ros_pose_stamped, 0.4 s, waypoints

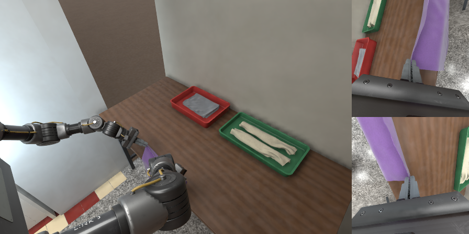R 621 -156 922, 49 0 -87, 87 0 49, 2. L 620 156 920, 54 -50 -68, -78 1 -63, 2. Base. Camera 348 -509 1755, 45 57 -68, 73 -68 -9
right_pose: {position: {x: 0.6210, y: -0.1562, z: 0.9217}, orientation: {x: 0.685, y: 0.684, z: 0.177, w: 0.180}}
right_gripper: {position: 0.0019}
left_pose: {position: {x: 0.6204, y: 0.1563, z: 0.9202}, orientation: {x: -0.580, y: 0.709, z: -0.398, w: 0.055}}
left_gripper: {position: 0.0019}
base: {forward: 0.0000, left: 0.0000, turn_left: 0.000}

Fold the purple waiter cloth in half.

right_pose: {position: {x: 0.6568, y: -0.1563, z: 0.9051}, orientation: {x: 0.679, y: 0.677, z: 0.201, w: 0.201}}
right_gripper: {position: 0.0000}
left_pose: {position: {x: 0.6573, y: 0.1570, z: 0.9043}, orientation: {x: -0.587, y: 0.706, z: -0.394, w: 0.048}}
left_gripper: {position: 0.0000}
base: {forward: -0.0008, left: 0.0000, turn_left: 0.000}
